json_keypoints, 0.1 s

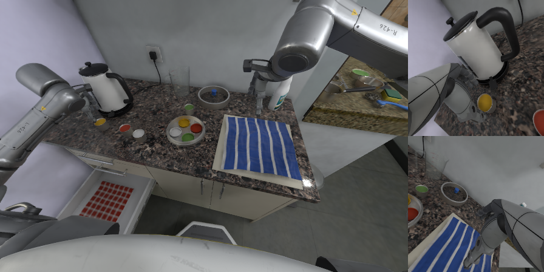R 552 -111 1086, 0 0 -100, 100 0 0, 104, tips 9 -10 133, 25 112 135, 7 113 135, -11 113 131. L 528 559 973, -1 0 -100, -82 -58 1, 71, tips 12 -8 134, 25 -94 136, 6 -95 135, -11 -95 131. Base. Camera 132 12 1380, 63 8 -77, 13 -99 0
{"right": {"points": [552.1, -110.6, 1205.7, 490.0, -110.9, 1085.9, 613.7, -110.9, 1085.6], "thumb": [8.8, -9.9, 133.1], "index": [24.9, 112.2, 134.9], "middle": [6.5, 112.7, 135.4], "ring": [-11.4, 113.1, 131.4]}, "left": {"points": [528.8, 559.0, 1092.9, 491.0, 532.7, 973.1, 564.9, 585.2, 972.6], "thumb": [11.5, -7.7, 134.1], "index": [24.7, -94.2, 135.7], "middle": [6.4, -94.8, 135.3], "ring": [-11.3, -95.4, 131.3]}, "base": [0.0, 0.0, 0.000]}

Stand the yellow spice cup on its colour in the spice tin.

{"right": {"points": [550.7, -111.1, 1206.4, 488.7, -111.3, 1086.5, 612.4, -111.3, 1086.4]}, "left": {"points": [529.0, 559.3, 1088.6, 492.1, 533.6, 968.5, 565.9, 586.4, 968.8], "thumb": [12.0, -7.4, 134.1], "index": [25.2, -94.1, 135.7], "middle": [6.4, -95.0, 135.3], "ring": [-11.3, -94.9, 131.3]}}
